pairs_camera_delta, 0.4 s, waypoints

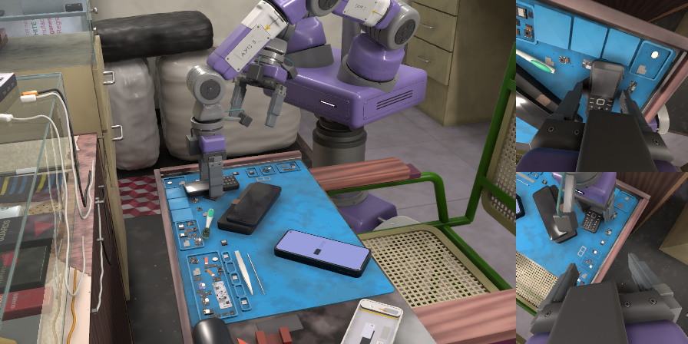R -14 -128 1283, -27 96 4, -81 -25 53, 94. L -103 24 1214, 1 90 44, -34 -41 85, 70. Camera 1239, -3 -89 -46

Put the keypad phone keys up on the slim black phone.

R: position x=+0 y=+0 z=+0 rotation rx=-0.1 ry=-0.1 rz=+0.0 grip=+1 | L: position x=+0 y=+0 z=+0 rotation rx=+0.5 ry=+0.3 rz=+0.1 grip=-40
